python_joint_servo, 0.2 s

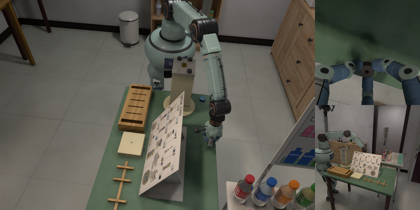R joints -4 69 63 -1 42 -148, 622 48 28, 1 0 -100, -89 46 -1, 18, tips 0 -17 146, 14 8 146, -16 9 146. Torso joints 315. Base. Camera 1279 -392 1041, -68 16 -72, 21 98 3
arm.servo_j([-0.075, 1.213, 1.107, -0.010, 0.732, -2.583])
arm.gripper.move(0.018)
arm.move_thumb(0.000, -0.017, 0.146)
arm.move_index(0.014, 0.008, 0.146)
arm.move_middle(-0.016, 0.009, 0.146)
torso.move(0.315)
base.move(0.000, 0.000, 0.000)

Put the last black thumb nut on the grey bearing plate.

arm.servo_j([-0.076, 1.137, 1.172, -0.010, 0.745, -2.583])
arm.gripper.move(0.003)
arm.move_thumb(0.000, -0.010, 0.143)
arm.move_index(0.007, 0.004, 0.143)
arm.move_middle(-0.007, 0.004, 0.142)
